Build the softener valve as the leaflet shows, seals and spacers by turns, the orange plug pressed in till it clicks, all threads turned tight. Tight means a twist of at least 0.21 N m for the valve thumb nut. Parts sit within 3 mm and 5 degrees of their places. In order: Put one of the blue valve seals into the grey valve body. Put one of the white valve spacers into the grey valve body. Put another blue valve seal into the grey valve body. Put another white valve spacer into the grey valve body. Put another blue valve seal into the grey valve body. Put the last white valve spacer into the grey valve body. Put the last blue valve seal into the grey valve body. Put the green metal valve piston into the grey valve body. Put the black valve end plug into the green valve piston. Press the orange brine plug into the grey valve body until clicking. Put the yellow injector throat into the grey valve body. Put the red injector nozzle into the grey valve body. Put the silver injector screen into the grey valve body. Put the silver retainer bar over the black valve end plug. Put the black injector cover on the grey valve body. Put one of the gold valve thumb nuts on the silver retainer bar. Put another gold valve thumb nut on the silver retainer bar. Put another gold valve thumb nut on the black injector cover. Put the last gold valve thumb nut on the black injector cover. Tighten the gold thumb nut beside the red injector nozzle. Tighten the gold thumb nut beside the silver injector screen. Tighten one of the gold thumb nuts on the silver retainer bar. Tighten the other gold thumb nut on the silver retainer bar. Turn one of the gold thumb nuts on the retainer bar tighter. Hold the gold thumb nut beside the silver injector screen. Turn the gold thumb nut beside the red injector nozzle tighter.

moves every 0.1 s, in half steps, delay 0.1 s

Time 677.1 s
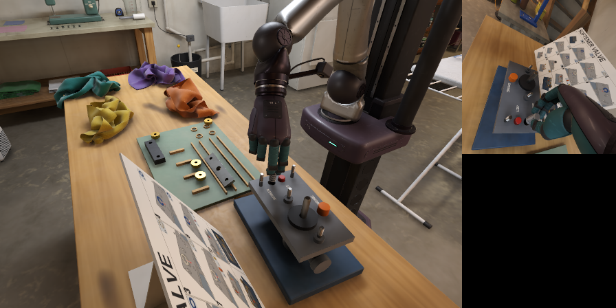C536 R526587356500600500497500400007t515536625i524559625m506557625r490542558l478541552e578503445

hold
hold
R502504505495500502500
R503510508490500502500
R503516508
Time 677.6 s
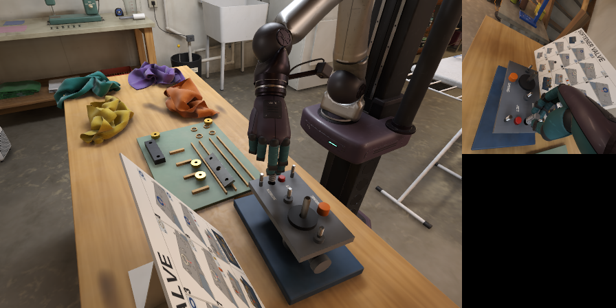C536 R526588356500600498497498400007t514536624i524558625m506557625r490542558l478541552e578503445

R499516506
R501522503
R501526503
R501526503
R501524503
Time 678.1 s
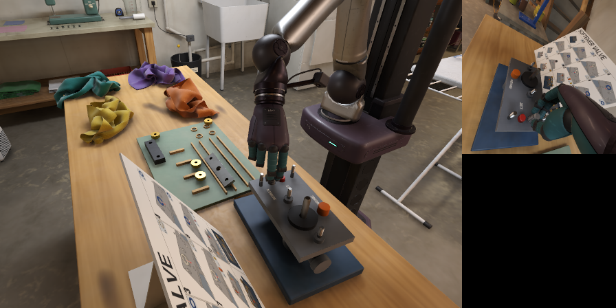C536 R526593357499600496497496400007t514536624i524558625m506557625r490542558l478541552e577503445

hold
R501506503
hold
Rt502507498m500497499
hold
Rt501505499i499496499m500498499
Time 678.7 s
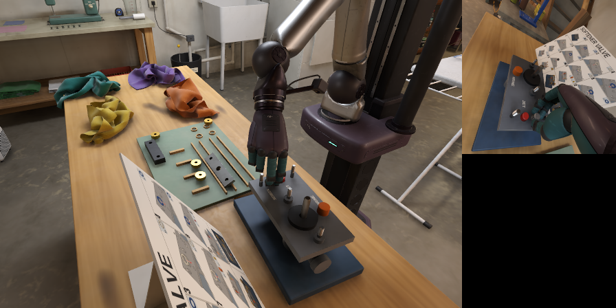C536 R526595357499600496497496400007t514536624i524558625m506557625r490542558l478541552e576504445

Rt500502500i500499500m500499500
Rt500499500i500501500m500501500
Rt500497500i500503500m500503500
Rt500495500i500504500m500505500
Rm500504500
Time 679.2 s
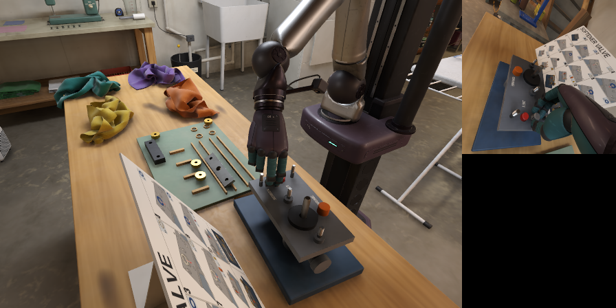C536 R526595357500600496497496400009t514535624i524560626m506559625r490542558l478541552e576504445

Rt500496500
Rt500496500
hold
hold
Rt500497501
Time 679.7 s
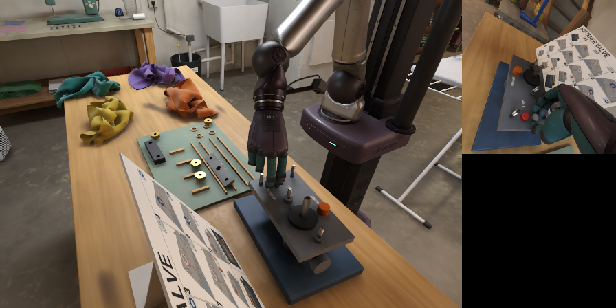C536 R526595357500600496497496400017t514531624i524563626m506563625r490542558l478541552e576504445

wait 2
R501480503
R501462503
R501444503t500501500m500501500r500500502l500500502
R503446504t501501500r500499504
R501462503l501497503
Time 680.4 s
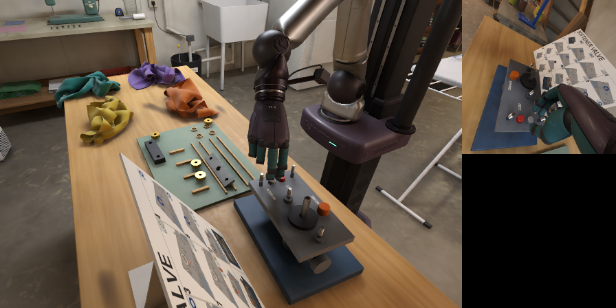C536 R526590357499600496497496400020t514529625i524563626m506563625r490542558l478541553e578503446

R501480503r500500504l501498503
Rl500500503
Rr500500502l500500503
Rr499500502
Ri499501500r500499502l500500501
Rt500493501i500511500m500504500r500499503
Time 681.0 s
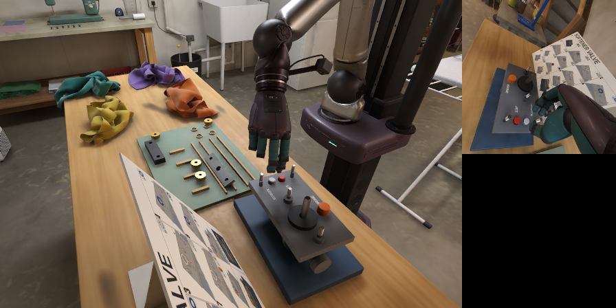C536 R526585357499600496497496400019t515530625i524563626m506564625r490541564l478539558e579503447

Rt498471502i500530499m500522501r500499513l501499504
Rt499453495i500553489m499540497r497523541l499506529
Rt500446482i498548485m498552488r496566545l495539546
Rt501462480i497535482m498542484r496582525l490579525
Rr500561501l491575498
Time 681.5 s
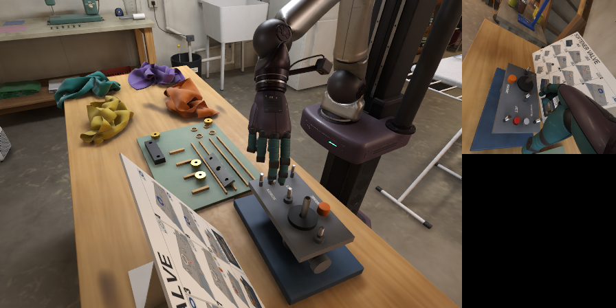C536 R526585357499600496497496400092t514493624i524605621m506594625r488549596l479540578e579503447

Rt501493494m499512492r502526493l497542482
Rt501497498r501513493l501513488
R501500503500504500500t501503503i500496504m500496503r500502501l502503497
R494500508504520502500t500504504m500495504
R488502514508540502500t500504504m500495504r500497503
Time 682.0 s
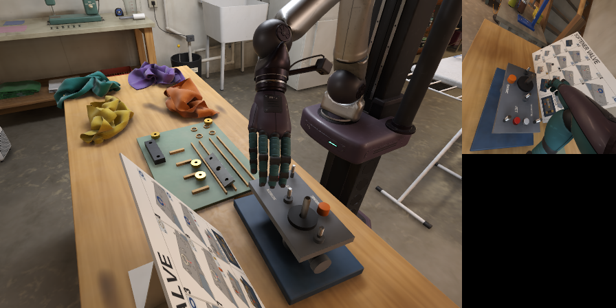C536 R526585357499600496496496400096t515465607i521629608m504629610r487628607l471621589e580503447

R480508521514558503500i499500500m500501500
R476514526516566504500t500504502i500498501m500499500
R468520528516570504500t500501500i500499500m501500500
R464522531516572504500t500502501i500498501m500498501
R463526533516572504500t500502501i500498501
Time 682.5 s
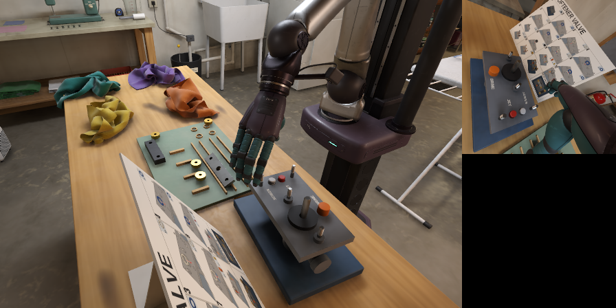C536 R521588361499600506456505410096t515470612i521624611m504624613r487625610l471621589e585502446

R462528535518572505500
R461530536518572505500t500502501i500499501
R459528537519572503500
R459528537519572503500
R459528537519572503500t500497499i500501500m500501500
